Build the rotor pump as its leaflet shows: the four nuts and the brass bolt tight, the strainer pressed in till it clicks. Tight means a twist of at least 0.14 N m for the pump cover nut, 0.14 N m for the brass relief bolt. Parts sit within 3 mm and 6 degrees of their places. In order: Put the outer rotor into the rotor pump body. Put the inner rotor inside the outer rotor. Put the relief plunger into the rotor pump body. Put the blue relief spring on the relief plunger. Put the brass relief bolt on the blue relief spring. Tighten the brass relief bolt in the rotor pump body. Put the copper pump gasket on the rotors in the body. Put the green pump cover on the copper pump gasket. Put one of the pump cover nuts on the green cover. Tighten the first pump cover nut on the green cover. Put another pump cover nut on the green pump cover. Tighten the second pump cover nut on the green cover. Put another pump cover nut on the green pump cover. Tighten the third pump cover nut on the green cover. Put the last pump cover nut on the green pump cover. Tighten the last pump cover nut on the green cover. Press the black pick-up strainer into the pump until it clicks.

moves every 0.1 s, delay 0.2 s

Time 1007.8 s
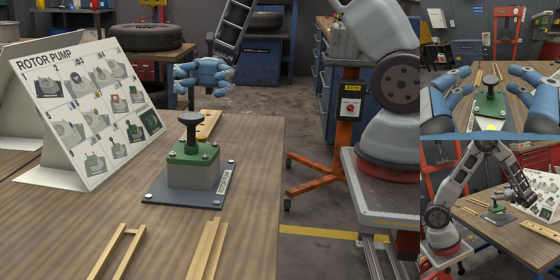C521 R494552475482503402402499518060t518462639i518538638m482538639r482462638e545469508

hold
hold
hold
hold
hold
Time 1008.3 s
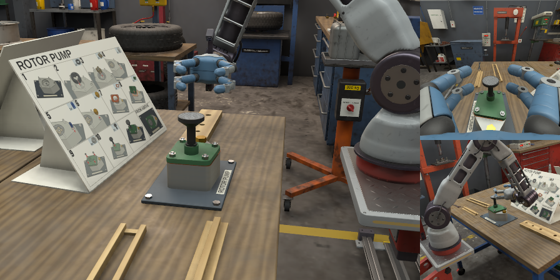C521 R494552475482503402402499518060t518462639i518538638m482538639r482462638e545469508

hold
hold
hold
hold
hold
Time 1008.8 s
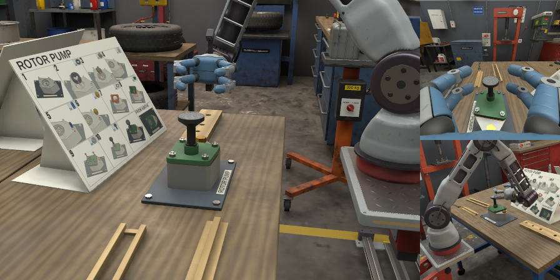C521 R494552475482503402402499518060t518462639i518538638m482538639r482462638e545469508

done
